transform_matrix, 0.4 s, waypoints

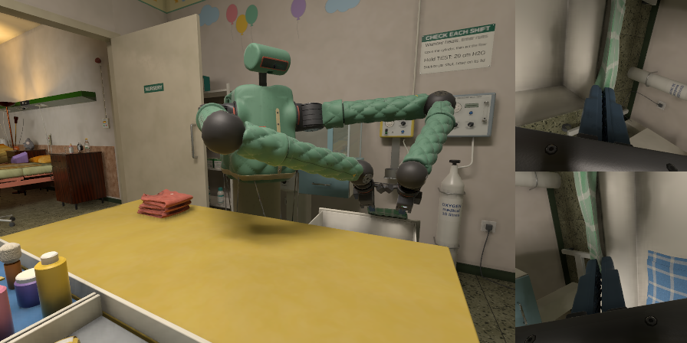R 454 344 833, -38 54 -75, 65 -42 -63, 4. L 524 422 835, -54 37 -76, -51 57 64, 2. Base. Camera 1330 -298 1143, -97 20 -16, 21 98 -2
right matrix: 0.657 0.652 -0.378 0.454 0.729 -0.422 0.539 0.344 0.192 -0.630 -0.753 0.833; gripper: 0.004
left matrix: -0.664 -0.513 -0.543 0.524 -0.738 0.568 0.365 0.422 0.121 0.643 -0.756 0.835; gripper: 0.002
base: 0.000 0.000 0.000

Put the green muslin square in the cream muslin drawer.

right matrix: 0.655 0.709 -0.260 0.493 0.730 -0.506 0.459 0.310 0.193 -0.491 -0.850 0.750; gripper: 0.006
left matrix: -0.667 -0.599 -0.443 0.563 -0.735 0.626 0.261 0.388 0.121 0.500 -0.857 0.752; gripper: 0.000
